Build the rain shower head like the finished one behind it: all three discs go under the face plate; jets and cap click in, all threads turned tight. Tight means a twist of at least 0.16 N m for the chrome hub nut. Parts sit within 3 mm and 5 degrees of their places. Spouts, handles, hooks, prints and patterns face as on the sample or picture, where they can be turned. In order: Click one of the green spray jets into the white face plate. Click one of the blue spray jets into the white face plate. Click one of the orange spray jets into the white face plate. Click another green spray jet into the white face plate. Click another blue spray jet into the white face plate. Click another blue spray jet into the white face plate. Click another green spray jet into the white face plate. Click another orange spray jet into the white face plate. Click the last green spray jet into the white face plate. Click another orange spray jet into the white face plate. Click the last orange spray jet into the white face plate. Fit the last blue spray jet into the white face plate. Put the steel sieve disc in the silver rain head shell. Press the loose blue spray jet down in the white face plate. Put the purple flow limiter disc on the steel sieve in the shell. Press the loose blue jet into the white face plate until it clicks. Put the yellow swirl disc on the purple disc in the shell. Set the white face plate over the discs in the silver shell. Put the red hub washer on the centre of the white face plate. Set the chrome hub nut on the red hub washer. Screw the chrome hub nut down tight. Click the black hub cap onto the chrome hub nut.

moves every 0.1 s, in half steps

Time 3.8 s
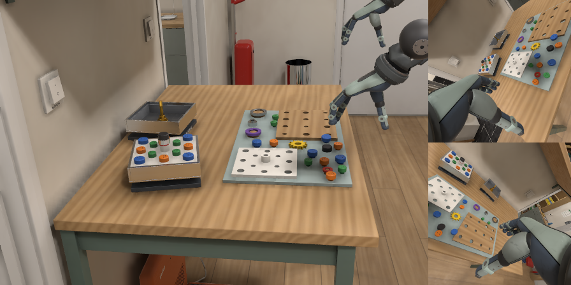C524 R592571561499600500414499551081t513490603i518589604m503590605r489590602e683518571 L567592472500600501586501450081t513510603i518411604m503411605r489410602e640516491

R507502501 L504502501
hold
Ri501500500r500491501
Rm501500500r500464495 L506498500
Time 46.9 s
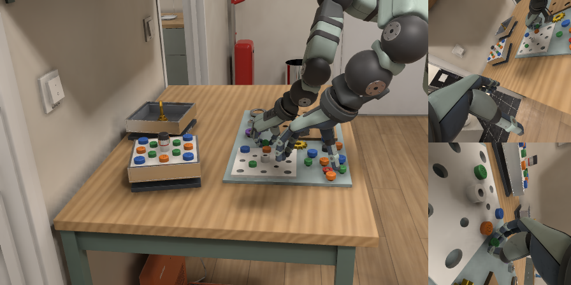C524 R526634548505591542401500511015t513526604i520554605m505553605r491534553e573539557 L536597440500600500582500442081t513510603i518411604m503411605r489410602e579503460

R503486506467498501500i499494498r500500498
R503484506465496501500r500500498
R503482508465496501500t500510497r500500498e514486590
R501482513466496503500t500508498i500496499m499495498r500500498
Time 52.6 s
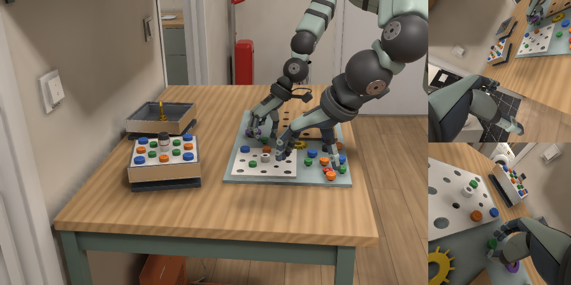C524 R526632556500600500403500476029t513519605i520560605m505560605r491534555e585536601 L536596440500600500582500442081t513510603i518411604m503411605r489410602e579503460

R503510500t500505500
R503502500t500505500i500496500m500495500
R503500500t500505500i500496500m500496500
Ri500496500
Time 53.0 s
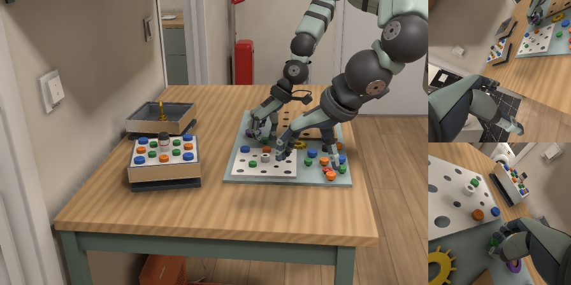C524 R526634556500600500403500476017t513525605i520554605m505554606r491534555e584537601 L536596440500600500582500442081t513510603i518411604m503411605r489410602e579503460

Rt500502499i500501500m500499499
R501490499t500506498i499499500m500497499r500500499
R500482494t501511497i499497499m500495498r500500497
R494478477
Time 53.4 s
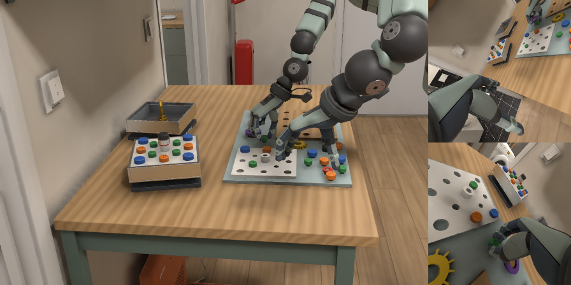C524 R526632555500600500403500476015t513527604i520554605m505554605r491534553e584536601 L536596441500600500582500442081t513510603i518411604m503411605r489410602e579503460

R487478459t500511497i499495498m500493497
R479480442i499494498r500500498e476500456
R476484431r500500498
R476490434r500500498
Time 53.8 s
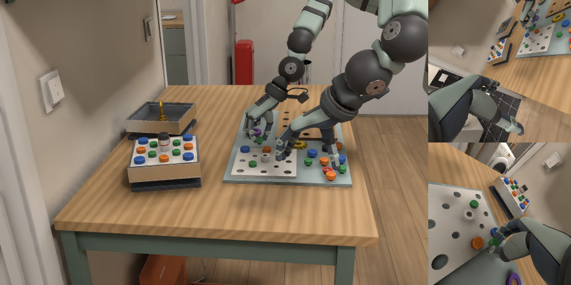C524 R521628541500600500403500476014t513527604i519554605m505553605r491534551e580535592 L536596440500600500582500442081t513510603i518411604m503411605r489410602e579503460

R480492443i500495499r500500498
R486498455r500501498
R491506466r500501498
R496510482
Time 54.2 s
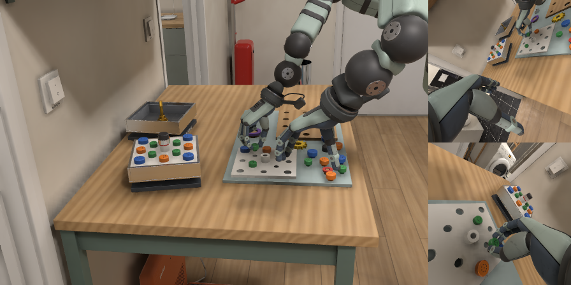C524 R517629532500600500403500476014t513527604i520554605m505553605r491535548e576536582 L536597440500600500582500442081t513510603i518411604m503411605r489410602e579503460

R499510496
R503508503r500501499
R503506503
hold
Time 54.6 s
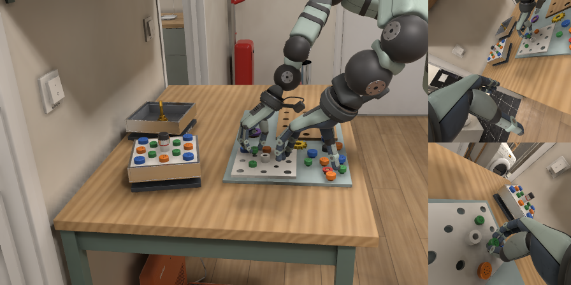C524 R517630532500600500403500476014t513527604i520553605m505553605r491536547e575538581 L536596440500600500582500442081t513510603i518411604m503411605r489410602e579503460

R501500501
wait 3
R504502501
R506504503
R503506503
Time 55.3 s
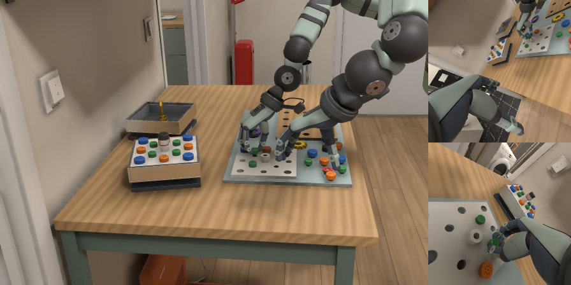C524 R517631532500600500403500476014t513527604i520553605m505553605r491536547e575538581 L536596440500600500582500442081t513510603i518411604m503411605r489410602e579503460

R501506501
R503508500
R503506500
R501504501
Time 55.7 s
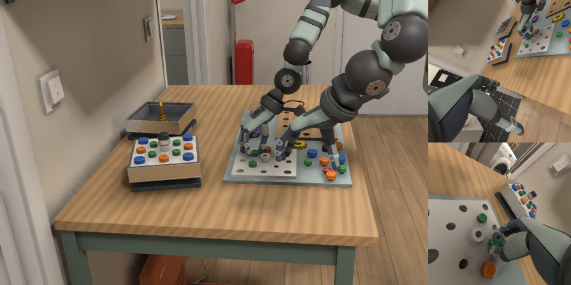C524 R517633532500600500403500476014t513527604i520553605m505553605r491536547e575539581 L536596440500600500582500442081t513510603i518411604m503411605r489410602e579503460

hold
hold
hold
Rt500506498i499498499m500496499
R504500501t501500500i500499500m500499500
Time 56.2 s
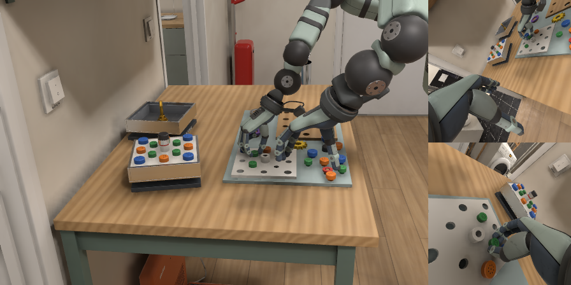C524 R517633532500600500403500476014t513526604i520554605m505553605r491536547e575540581 L536596440500600500582500442081t513510603i518411604m503411605r489410602e579503460

Rt500499500i500501500m500501500
hold
Rt500499500i500501500m500501500
R501496501i500502500m500501500
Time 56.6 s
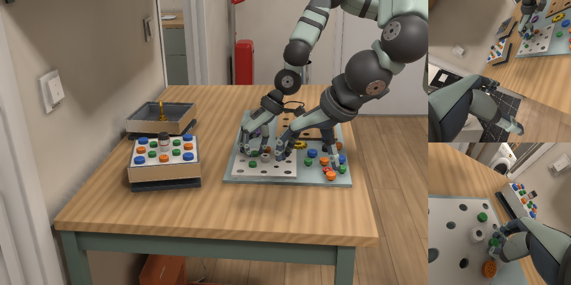C524 R517633532500600500403500476018t513525604i520555605m505555605r491536547e575540581 L536596440500600500582500442081t513510603i518411604m503411605r489410602e579503460

R501484501t500495500i500505500m500505500
R499472501i500505500m500506500r500499504
R489476497t499496500i500503500m500504500
R479488496r500499505
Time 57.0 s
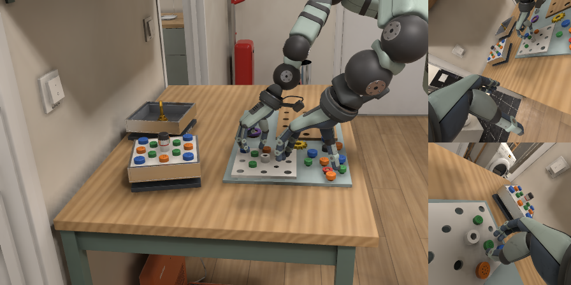C524 R516629532500600500403500476027t513520604i520560605m505560605r491535550e575537581 L536596440500600500582500442081t513510603i518411604m503411605r489410602e579503460

R480502494r500499504
R486510497t500499500r500499504
R494514500
R500518500
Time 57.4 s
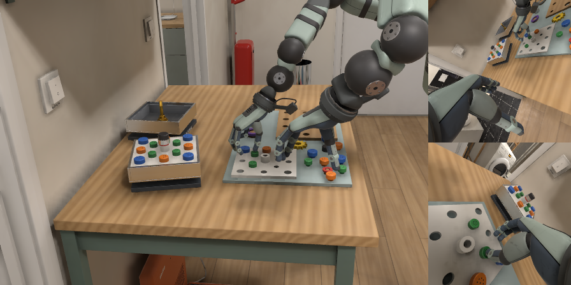C524 R512631531500600500403500476028t513519604i520560605m505560605r491534555e574540579 L536597440500600500582500442081t513510603i518411604m503411605r489410602e579503460

R504522501
R504528501
R503528503
hold
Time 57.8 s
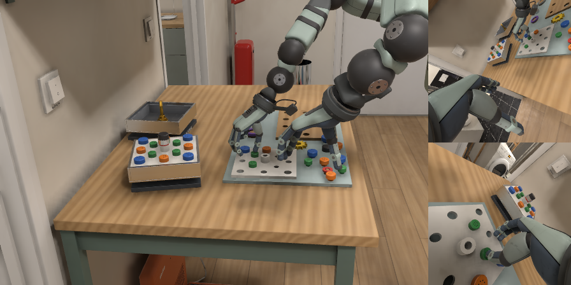C524 R512631531500600499403500476030t511518604i520560605m505560605r491534555e574541578 L537596440499600500582501442081t513510603i518411604m503411605r489410602e578503460

Rt502502501
hold
R506524506t503503501
R506510506
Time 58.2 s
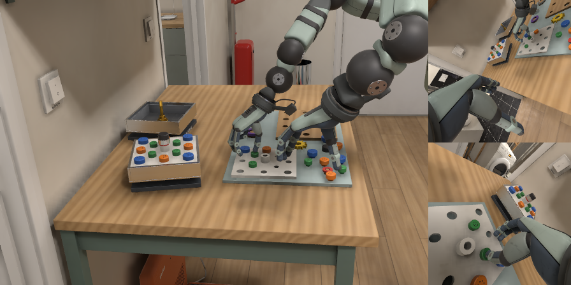C524 R512631531501600500403500476030t511517604i520560605m505560605r491534555e574541578 L537596440500600500582501442081t513510603i518411604m503411605r489410602e578504460

R510494507501498501500t503503500e503498511
R524488510500492503500
R544482515499484504500t501499500i500501500m500501500
R565482525499474501500t499496500i500503500m500503500
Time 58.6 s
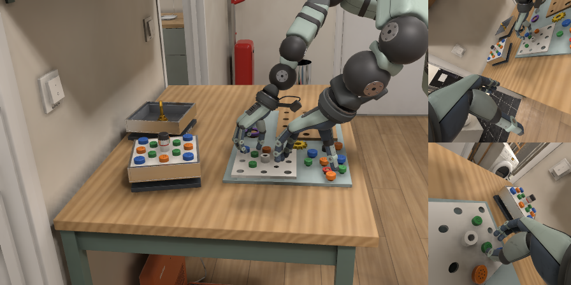C524 R516630533500600500405500470028t514520604i520560605m505560605r491534555e576538583 L536597440500600500582500442081t513510603i518411604m503411605r489410602e579504460

R578486530500468500500t499495500
R586492535500466500500
R591494537500468500500t499498500
R593496537499468499500
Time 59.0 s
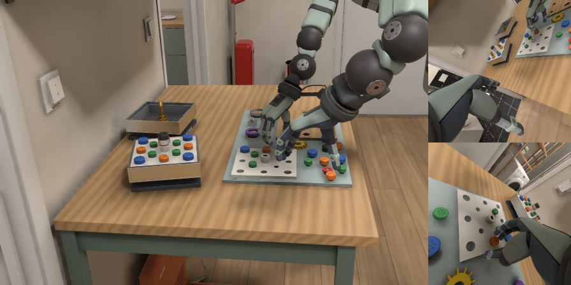C524 R534627540500600500415500448035t513515605i520563605m505563605r491534555e584532597 L536596440500600500582500442081t513510603i518411604m503411605r489410602e579503460

R595498535499466499500e550500572
R596498537500466500500e554506571
R593498537500466500500e557506565
R583500532500466500500e554510556
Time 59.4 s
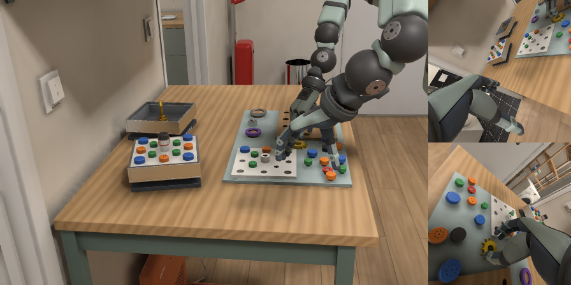C524 R552627547499600500428500430035t513515605i520563605m505563605r491534555e596532613 L536596440500600500582500442081t513510603i518411604m503411605r489410602e579503460

R574504528500468500500
R561508521500472497500
R547508515500478497500
R527508510500488500500
